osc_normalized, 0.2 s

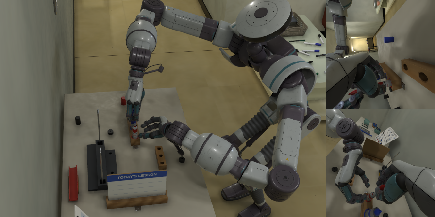R 760 3 172, 1 0 -100, 64 76 0, 17, tips 21 39 153, 34 77 155, 9 77 155. L 730 33 87, 65 -55 -52, 65 76 0, 31, tips 21 -32 153, 34 -83 154, 9 -84 155. Base. Camera 1306 1385 1384, -35 -70 -62, -91 41 4

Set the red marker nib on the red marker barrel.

[0.000, 0.000, 0.000, 0.000, 0.000, 0.000, 0.96, 0.000, 0.000, 0.000, 0.000, 0.000, 0.000, 0.000, 0.000, 0.000, 0.000, 0.000, 0.000, 0.000, 0.000, 0.000, 0.47, 0.000, 0.000, 0.000, 0.000, 0.000, 0.000, 0.000, 0.000, 0.000, 0.000, 0.000, 0.000]
